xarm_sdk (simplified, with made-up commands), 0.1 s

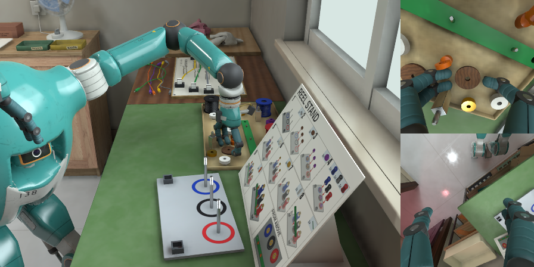R 379 -223 280, 0 0 -100, 0 100 0, 126, tips 0 -75 146, 12 74 147, -12 74 147. L 485 410 8, 1 -1 -100, 81 -58 1, 50, tips 0 34 131, 12 -33 132, -12 -33 132. Base. Camera 1009 -551 628, -49 74 -46, 84 54 -2
right.set_servo_cartesian([378.6, -222.7, 280.0, -180.0, 0.1, -180.0])
right.set_gripper_position(850)
right.move_thumb(0.0, -74.9, 145.6)
right.move_index(11.5, 73.6, 146.7)
right.move_middle(-11.5, 73.6, 146.7)
left.set_servo_cartesian([484.7, 410.3, 8.2, 179.5, 0.1, 54.6])
left.set_gripper_position(338)
left.move_thumb(0.0, 34.3, 131.0)
left.move_index(11.5, -33.0, 131.8)
left.move_middle(-11.5, -33.0, 131.8)
base.move(0.0, 0.0, 0.0)

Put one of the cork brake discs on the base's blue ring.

left.set_servo_cartesian([484.5, 410.0, 5.1, 179.5, 0.1, 54.5])
left.set_gripper_position(337)
left.move_thumb(0.0, 34.3, 130.9)
left.move_index(11.5, -32.8, 131.6)
left.move_middle(-11.5, -32.8, 131.6)
base.move(-0.1, 0.0, 0.0)
